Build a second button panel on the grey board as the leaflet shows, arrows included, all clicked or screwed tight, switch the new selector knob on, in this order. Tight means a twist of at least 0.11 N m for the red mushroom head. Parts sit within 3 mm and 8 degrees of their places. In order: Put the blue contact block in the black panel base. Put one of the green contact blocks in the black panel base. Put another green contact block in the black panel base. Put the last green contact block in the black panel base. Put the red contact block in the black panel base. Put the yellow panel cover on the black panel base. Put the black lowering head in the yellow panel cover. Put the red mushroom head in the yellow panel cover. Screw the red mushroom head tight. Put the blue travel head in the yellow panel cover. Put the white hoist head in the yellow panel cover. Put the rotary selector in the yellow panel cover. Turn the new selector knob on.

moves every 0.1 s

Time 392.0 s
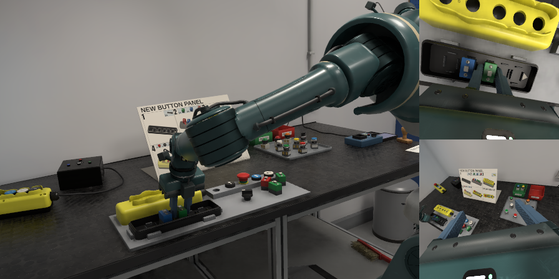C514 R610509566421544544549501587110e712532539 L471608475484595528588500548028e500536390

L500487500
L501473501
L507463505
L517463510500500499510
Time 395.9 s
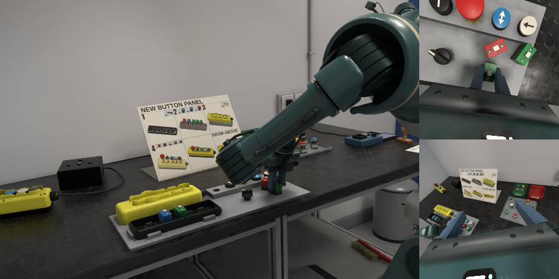C514 R610509566421544544549501587110e712532539 L542609513485595526588500548023e511561434

L498488499e495492501
L494475497
L481470491
L468475482
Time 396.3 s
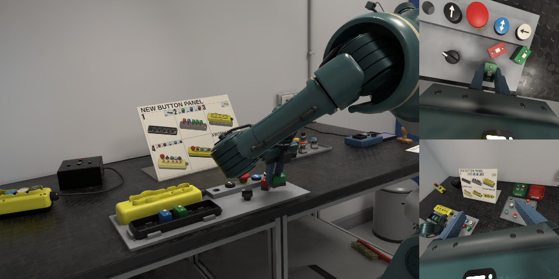C514 R610509567421544544549501587110e712532539 L539601511485595526588500548023e508557433

L457485477
L453495474
L452501472
L452502472
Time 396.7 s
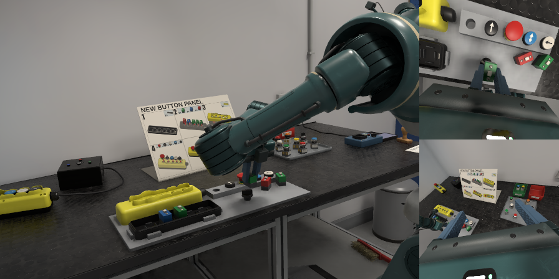C514 R610509566421544544549501587110e712532539 L519597501486595526588500548023e501549416

L452502473
L452502473
L451502472
L453502474
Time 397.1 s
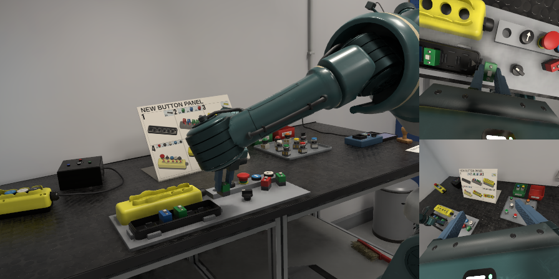C514 R610509566421544544549501587110e712532539 L499598490486595526588500548023e499541401

L462507479
L474511485
L487508492500499501500
L496503497
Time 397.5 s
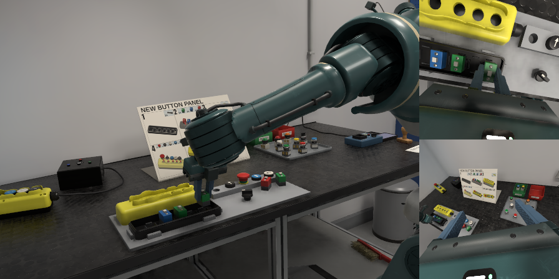C514 R610509566421544544549501587110e712532539 L487601483485595526588500548023e499538395

hold
hold
hold
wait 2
L500506500500500499500
